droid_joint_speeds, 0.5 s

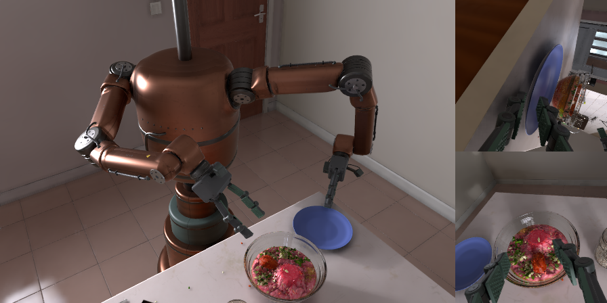R joints 83 4 -52 68 -104 55 -8, 516 386 222, 13 76 -63, 98 -17 0, 70. L joints 151 108 106 97 -102 -82 96, 179 594 27, 91 -11 -41, 41 -7 91, 21. Torso joints 430. Camera 1181 533 947, -77 -25 -59, -29 96 -2

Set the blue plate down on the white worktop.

[0.00, 0.00, 0.00, 0.00, 0.00, 0.00, 0.00, 0.49, -0.17, -0.18, -0.21, 0.06, -0.01, -0.39, 0.04, 0.52, 0.000]
